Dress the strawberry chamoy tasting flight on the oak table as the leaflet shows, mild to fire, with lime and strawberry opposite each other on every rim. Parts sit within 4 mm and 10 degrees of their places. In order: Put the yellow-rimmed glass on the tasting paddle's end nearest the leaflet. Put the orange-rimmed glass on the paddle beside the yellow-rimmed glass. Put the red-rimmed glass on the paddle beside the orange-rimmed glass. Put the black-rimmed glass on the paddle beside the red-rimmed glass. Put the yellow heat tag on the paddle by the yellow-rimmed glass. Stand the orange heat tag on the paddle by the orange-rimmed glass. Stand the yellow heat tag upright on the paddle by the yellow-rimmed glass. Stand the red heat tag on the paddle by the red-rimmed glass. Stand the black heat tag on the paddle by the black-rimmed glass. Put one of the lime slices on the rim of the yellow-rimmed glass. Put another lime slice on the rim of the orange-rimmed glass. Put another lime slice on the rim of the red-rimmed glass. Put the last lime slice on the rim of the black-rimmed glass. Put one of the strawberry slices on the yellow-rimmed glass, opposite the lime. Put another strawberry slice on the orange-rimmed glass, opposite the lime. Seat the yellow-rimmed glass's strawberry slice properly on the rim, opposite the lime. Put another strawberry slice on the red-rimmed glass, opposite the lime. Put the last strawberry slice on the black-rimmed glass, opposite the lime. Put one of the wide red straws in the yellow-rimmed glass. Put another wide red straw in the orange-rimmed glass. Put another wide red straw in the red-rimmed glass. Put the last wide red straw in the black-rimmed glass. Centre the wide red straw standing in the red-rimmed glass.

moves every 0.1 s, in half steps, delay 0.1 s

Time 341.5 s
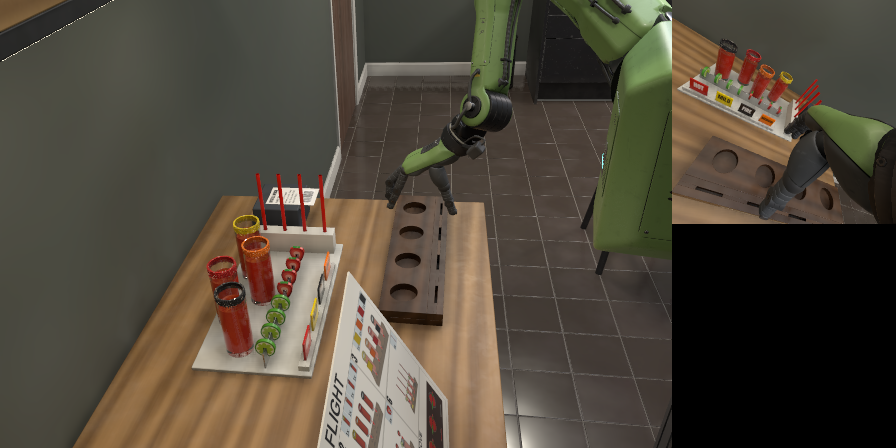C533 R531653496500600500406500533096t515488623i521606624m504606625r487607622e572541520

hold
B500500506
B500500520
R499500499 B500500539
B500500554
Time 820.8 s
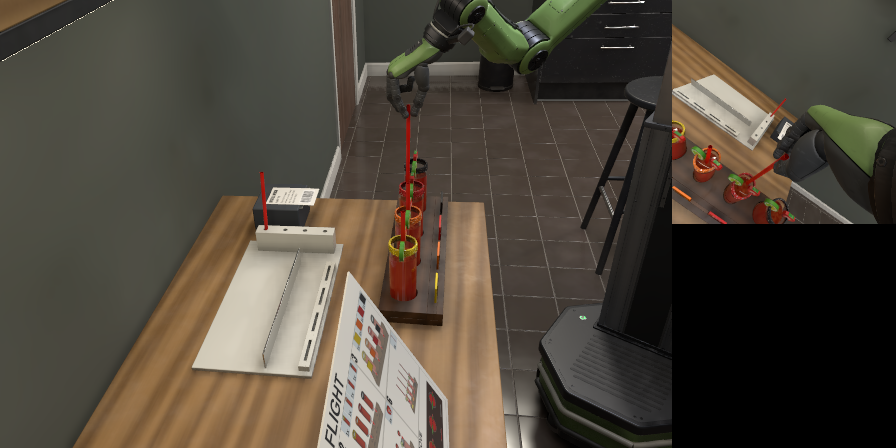C533 R528622534502600498400502508001t515536624i523553625m507552625r490540564e596608581

R506570498500494500500
R510568497500494500500
R510564497498494500500
R510558497498494502500
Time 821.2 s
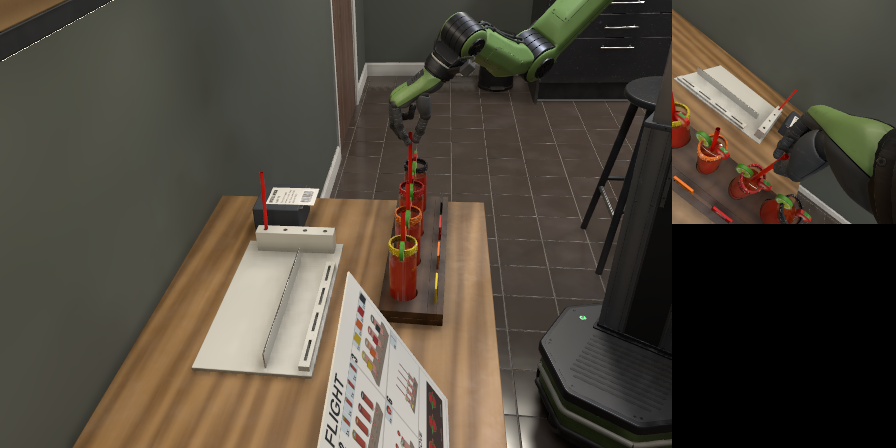C533 R530637534502600498400502504001t515536624i523553625m507552625r490540564e601613584

R506552498500494500500
R502542500500496500500
R500522500
hold
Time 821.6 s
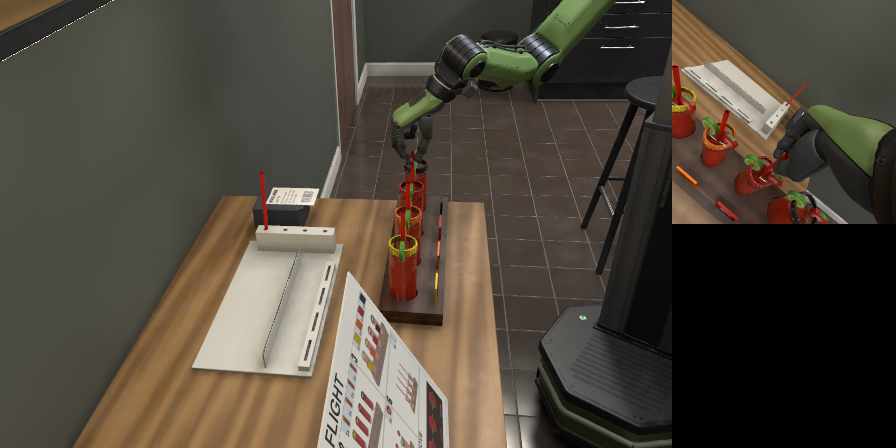C533 R530646534502600498400502500001t515536624i523553625m507552625r490540564e605617586

hold
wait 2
R500504498500498500500
R498508496500496500500
R500508496
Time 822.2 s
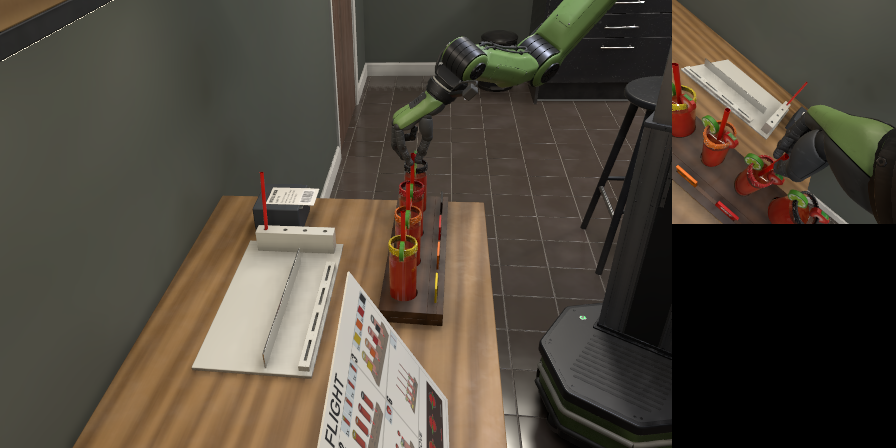C533 R530647534502600497400502500001t515536624i523553625m507552625r490540564e605617586

R500506496500498500500
R500504498
R500504498
R500506500500498500500
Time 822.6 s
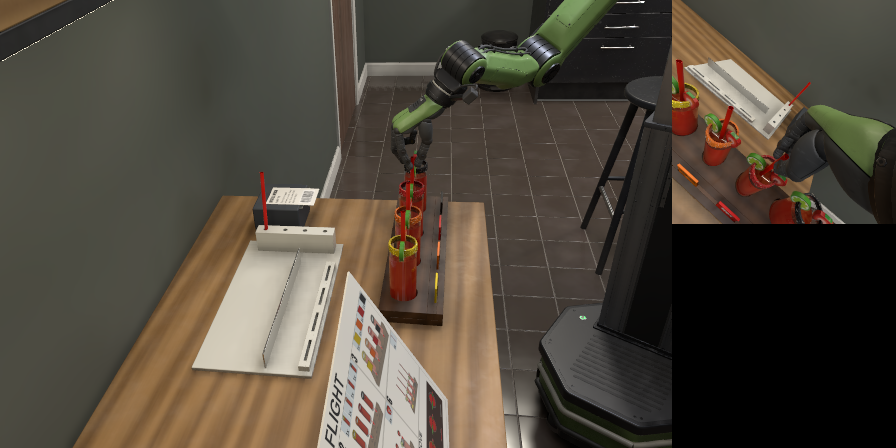C533 R530648533502600498400502498001t515536624i523553625m507552625r490540564e605617586

R500508500
hold
hold
hold
